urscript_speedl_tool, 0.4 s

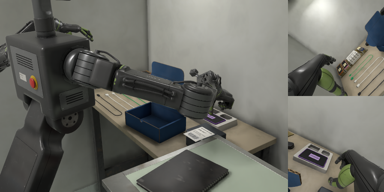R 295 567 1186, -5 96 27, 86 -10 50, 32, tips 15 14 125, 15 78 126, 6 43 74, -10 40 66, -22 40 60. L -335 356 1574, 31 92 25, -87 38 -31, 96, tips 15 12 123, 21 -106 124, 4 -106 125, -13 -107 122, -28 -104 102. Base. Camera 1495, -1 38 92, 100 3 0

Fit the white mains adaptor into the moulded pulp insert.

speedl(in_tool([-0.092, -0.186, -0.065, -0.08, -0.31, -0.06]), a=5) # right
rq_move(179) # right
set_thumb([0.000, 0.000, 0.000]) # right
set_index([0.000, 0.006, 0.000]) # right
set_middle([0.000, 0.000, 0.000]) # right
set_ring([0.000, 0.000, 0.000]) # right
set_little([0.002, -0.003, 0.000]) # right
speedl(in_tool([0.000, 0.000, 0.000, 0.00, 0.00, 0.00]), a=5) # left
rq_move(0) # left
set_thumb([0.000, 0.000, 0.000]) # left
set_index([0.000, 0.000, 0.000]) # left
set_middle([0.000, 0.000, 0.000]) # left
set_ring([0.000, 0.000, 0.000]) # left
set_little([0.000, 0.000, 0.000]) # left
set_base([0.000, 0.000, 0.000])
